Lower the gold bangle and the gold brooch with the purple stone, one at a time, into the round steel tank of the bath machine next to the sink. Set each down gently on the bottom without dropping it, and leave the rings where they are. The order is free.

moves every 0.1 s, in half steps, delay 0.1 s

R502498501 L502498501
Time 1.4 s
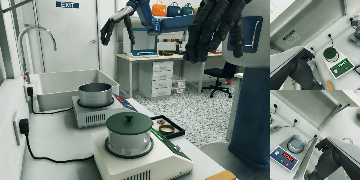C518 R479517519500600500410500457136t521485675i530648677m506649678r482650673l460647646e538495634 L552512369500600500590500543136t521516675i530351677m506351678r482350673l460353646e671515362

Li499500500m500502500
Li497500500m500528498r500515502l500503502
Li494500500m500562479r500559491l502532509
Li493500499m502578446r502584458l508576494
L503496503m503557439r504573424l510587455
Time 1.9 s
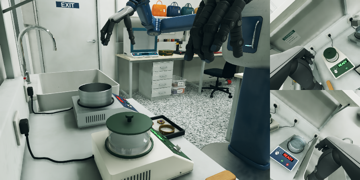C518 R479517519500600500410500457136t521485675i530648677m506649678r482650673l460647646e538495634 L552512369500600500590500543111t521516675i524353677m506413656r483409662l463389655e670515362

Lm503525455r502534433l507555431
R503498503 Lm501505482r501507463l502517447
Lm500502491r501500490
Li500499500m500500493r501500497l501499495
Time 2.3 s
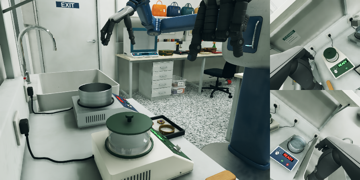C518 R479517520500600500410500457136t521485675i530648677m506649678r482650673l460647646e538495634 L552512370500600500590500543097t521516675i522357678m509438612r485443596l469445588e670515362

L499502510500504500500t500497501i500502500m500500495l501499497
L493510525499508502500t500493501i500506500
L487520544499512502500t500490501i500509500
L481528559499514502500t500489501i500510500
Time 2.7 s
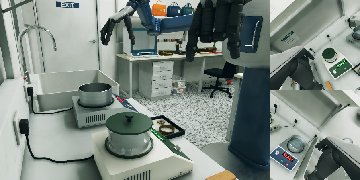C518 R479517520500600500410500457136t521485675i530648677m506649678r482650673l460647646e539495634 L551514374499600500592501539087t522509677i522363678m509438606r486443594l470444585e670516363

L478530569500516500500t499490500i499510500
L477532573501518502500t499489500i499510500
L477532574501520502500t500489500i500510500
L478534571501520502500t500489500i500511500
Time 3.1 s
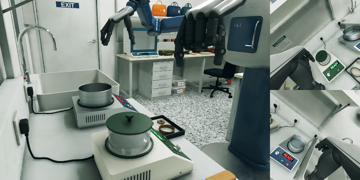C518 R479517520500600500410500457136t521485675i530648677m506649678r482650673l460647646e539495634 L546520386499600500596501529070t521497677i521374678m509438606r486443594l470444585e666520365

L478532571501522502500t500489500i500511500
R502496501 L478534569501524502500t500490500i500511500
L478538569501524502500t500490500i500511500
L479542567501524502500t500490500i500511500
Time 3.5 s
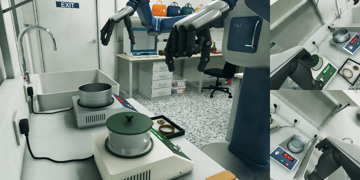C518 R479517520500600500410500457136t521485675i530648677m506649678r482650673l460647646e538495634 L541527400498600500599502514050t521484677i521388678m509438606r486443594l470444585e662525368

L480544565501524502500t500490500i500511500
L482546563501524504500t500490500i500505500
L483548560501524504500t500490500i500506500
L484552556501524502500t500501500i500503500
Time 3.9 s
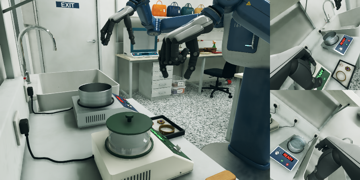C518 R479517520500600500410500457136t521485675i530648677m506649678r482650673l460647646e538495634 L536538414496600501600504495031t521471677i522399678m509438606r486443594l470444585e659532373

L483556553501524502500t501492498i501514497m500500498r500499498l500500498
L486560550501522502500t500499500i499502500m501500500r500499500l501500500
L487564546501522504500t500495500m500500501r500500501
L489566540501522504500t500500501i499498501m500500501r500500501l500500501
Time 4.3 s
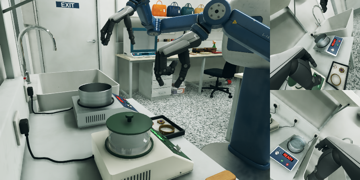C518 R479517520500600500410500457136t521485675i530648677m506649678r482650673l460647646e538495634 L533549424496600501598504481023t522467676i522406677m509438605r486443593l470444584e657537376

L490570535501520502500t501486497i502513497m500500497r500500498l500500498
L493574531501518502500t500499500i500499500m499500500r499500500l500500501
L495576526501516502500m500500501r500500501l500500501
L496578520501516502500
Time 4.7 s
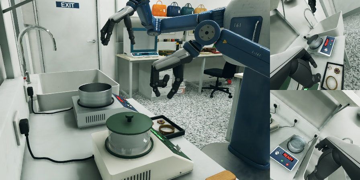C518 R479517520500600500410500457136t521485675i530648677m506649678r482650673l460647646e538495634 L530563431495600502594505467016t522460676i522408677m509438604r486443593l470444584e658543380

L498578514501514502500
L502580509499510502500
L503570503
L504556501
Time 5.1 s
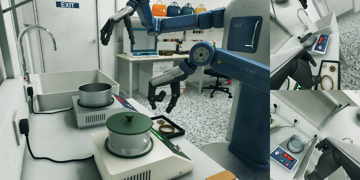C518 R479517520500600500410500457136t521485675i530648677m506649678r482650673l460647646e538495634 L529579433495600502591506459023t521465677i522402678m509438606r486443594l469444585e660548383

L502534501501500502500
L502514501
hold
hold
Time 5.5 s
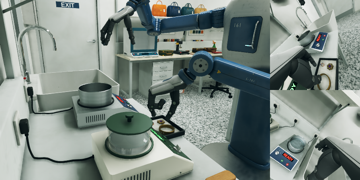C518 R479517520500600500410500457136t521485675i530648677m506649678r482650673l460647646e538495634 L529586434494600503591507459023t521465677i522402678m509438606r486443594l469444585e662552385

hold
L502498499
hold
L505496497
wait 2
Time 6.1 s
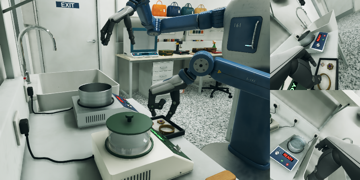C518 R479517520500600500410500457136t521485675i530648677m506649678r482650673l460647646e538495634 L529585433493600503591507459023t521465677i522402678m509438606r486443594l469444585e663551385

hold
L502500501t500499500i500501500
L501510496t500496500i500504500
L502526494t500492500i500508500
L502540494t500490500i500510500
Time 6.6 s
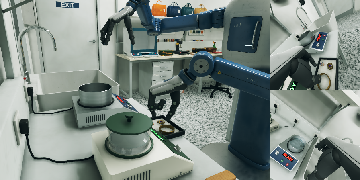C518 R479517520500600500410500457136t521485675i530648677m506649678r482650673l460647646e538495634 L529587433494600503591507459020t521463677i522404678m509438606r486443594l469444585e663552385

L501546496t500497499i500504499r500500499l501500499
L501540496t501486496i502515495m500500497r500500497l501500497
L502528499t499500500i500503500m499500500r499500500l501500500
L504520499t500500501i500500501r500500501
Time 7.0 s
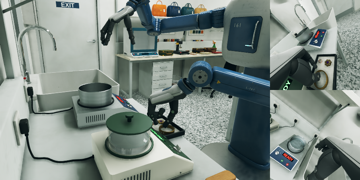C518 R479517520500600500410500457136t521485675i530648677m506649678r482650673l460647646e538495634 L529595432494600503591507459002t522451675i523418676m509438604r486443592l470444583e664554386

L502516501t499503502i499496502m500500502
L502510499t500498499i500503499
Lt502483495i503517495m500500496r500500496l500500497
Lt503472490i505527489l501500496
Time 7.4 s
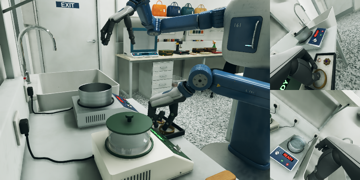C518 R479516520500600500410500457136t521485675i530648677m506649678r482650673l460647646e538495634 L529598432494600503591507459000t522450675i523420676m509438605r486443593l470444584e665555387

Li504522491m500500495r500500496
Lt501485495i502514494m500500495r500500496l501499496
Lt501493498i500507498r500500496
L502500501t501497499i500503499m500500496r500500496l501499497
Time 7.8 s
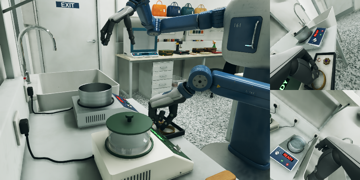C518 R479517520500600500410500457136t521485675i530648677m506649678r482650673l460647646e538495634 L529599432494600503591507459000t522444674i524425675m509438599r486443588l470444580e665556387

L502502501t501500500i500501500m500500496r500499496l500499497
R502498499 Lt501502501i500498501m500500496r499499496l500499497
Lt501503501i499496501m500500496r499499496l500499497
Lt501505502i499496501m500499497r499499498l500499498
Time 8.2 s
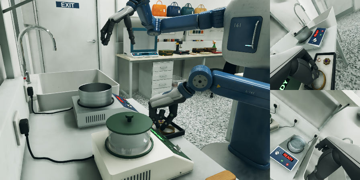C518 R479517520500600500410500457136t521485675i530648677m506649678r482650673l460647646e538495634 L529599432493600503591507459000t521446674i524423676m509438594r486442584l470442576e665556387

Li499498501m500499500r500498500l501500500
Lt500505502i499496501m500500503r500499502l501501502
L504500499t500506502i499494501m500501513r500501511l501503510
L504498499t500505502i500498501
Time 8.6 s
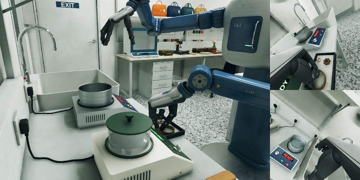C518 R479517520500600500410500457136t521485675i530648677m506649678r482650673l460647646e538495634 L529598432493600503591507459000t521447675i523418677m509438597r486442586l470443578e665555387

Lt500500502i500502501
Ll500500502
Lt500497501i501505500r500500501
Lt500496500i501506500
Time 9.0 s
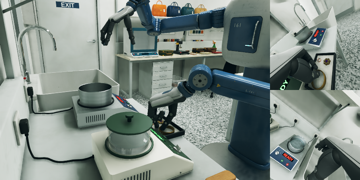C518 R479517520500600500410500457136t521485675i530648677m506649678r482650673l460647646e538495634 L529598432494600503591507459000t522447677i523419678m509438605r486443593l470445585e665555387

Lt500495500i501506500
L502500501t499495500i500506500
L502492501t500497499i500504499
L502480501t500492497i501509497m500500497r500500498l500499498
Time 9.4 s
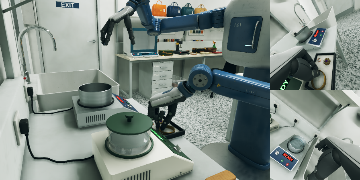C518 R479517520500600500410500457136t521485675i530648677m506649678r482650673l460647646e538495634 L529598432494600503591507459000t521445678i523423679m509438606r486443594l470445585e665555387

L501460498t502486494i503514494m500501495r500500496l501499496
L500444500t502484494i503515494r500500496
L495432503t502483494i503515494m500500495r500500496l501499496
L490432507t501484495m500500495r500500496l501499496
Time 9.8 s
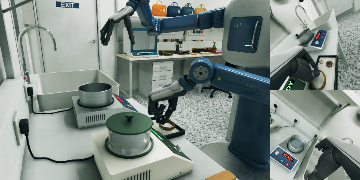C518 R479517520500600500410500457136t521485675i530648677m506649678r482650673l460647646e538495634 L529590432493600503591507459000t522444676i524425678m509439601r486443590l470444581e664553386

L488442507r500500496
L491460508m500500496r500499496l500499497
L497478503m500500496r500499496l500499497
L500490500
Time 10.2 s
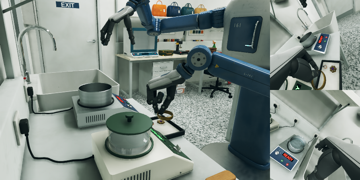C518 R479517520500600500410500457136t521485675i530648677m506649678r482650673l460647646e538495634 L526580434493600503591507459000t522444676i524424678m509439595r486442585l470442577e659550385

Lt502485495m500500496r499499496l500499497
hold
Lm500499497r499499497l500499498
L498490501500498500500
